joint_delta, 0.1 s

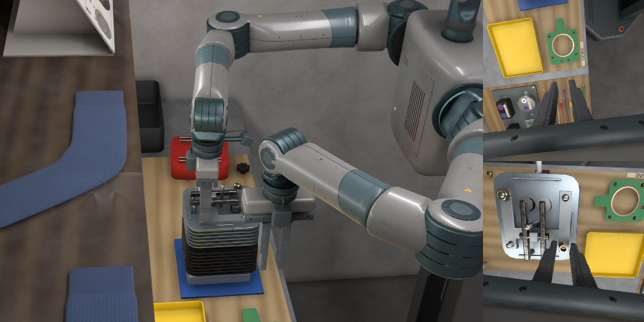R joints 85 9 -91 90 -94 88 -93, 587 52 238, -1 -1 -100, 12 99 -1, 25. L joints 111 62 -108 123 -82 86 -32, 496 337 340, 0 0 -100, -100 0 0, 22. Torso joints 895. Base. Camera 796 1455 1394, -16 -80 -58, -99 15 6

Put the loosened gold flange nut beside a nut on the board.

R491501512499495508886500 B500500500
